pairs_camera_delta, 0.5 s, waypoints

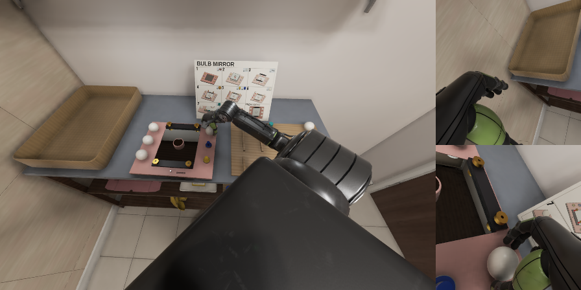R -41 -82 761, -1 56 83, -63 -65 42, 57, tips 15 10 124, 24 82 125, 6 82 125, -10 39 62, -22 40 56. L -488 64 162, 0 57 82, 70 59 -41, 96, tips 15 12 123, 21 -106 124, 4 -106 125, -13 -107 122, -28 -104 102. Base. Head -44 55. Camera 620, 0 -57 -82

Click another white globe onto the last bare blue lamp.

R: position x=+28 y=-12 z=-37 grip=+1 thumb thumb_x=+0 thumb_y=+0 thumb_z=+0 index index_x=+0 index_y=+2 index_z=+0 middle middle_x=+1 middle_y=+2 middle_z=+0 ring ring_x=+0 ring_y=+1 ring_z=+4 little little_x=+1 little_y=+0 little_z=+3 | L: position x=+0 y=+0 z=+0 rotation rx=+0.1 ry=+0.0 rz=+0.0 | base forward=+0 left=+0 turn_left=+0.0 | head pan=+0.1 tilt=+0.0
